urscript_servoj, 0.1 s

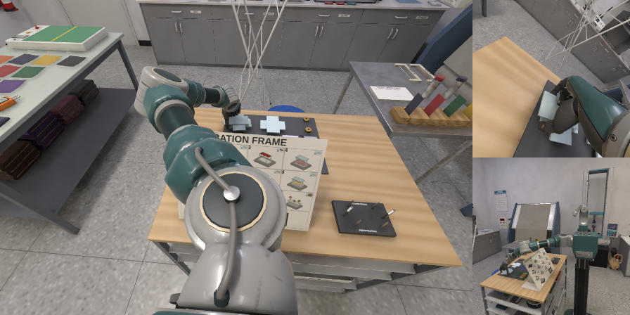R joints 84 54 128 67 115 29 125, 146 -810 31, -1 -1 -100, -2 -100 1, 45, tips 16 5 124, 15 85 125, 6 44 74, -10 40 65, -22 39 59. Torso joints 724. Base. Head -86 50. Camera 58 -84 640, 5 -64 -77, -100 -7 0
servoj([1.4726, 0.9374, 2.2288, 1.1658, 2.0009, 0.4975, 2.1864])
rq_move(136)
set_thumb([0.016, 0.005, 0.124])
set_index([0.015, 0.085, 0.125])
set_middle([0.006, 0.044, 0.074])
set_ring([-0.010, 0.040, 0.065])
set_little([-0.022, 0.039, 0.059])
set_torso([0.724])
set_base([0.000, 0.000, 0.0000])
set_head([-1.4981, 0.8739])

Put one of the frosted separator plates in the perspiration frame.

servoj([1.4672, 0.9533, 2.2285, 1.1750, 2.0291, 0.5141, 2.1488])
rq_move(141)
set_thumb([0.016, 0.007, 0.124])
set_index([0.015, 0.085, 0.126])
set_ring([-0.010, 0.041, 0.066])
set_little([-0.021, 0.039, 0.060])
set_head([-1.4956, 0.8740])
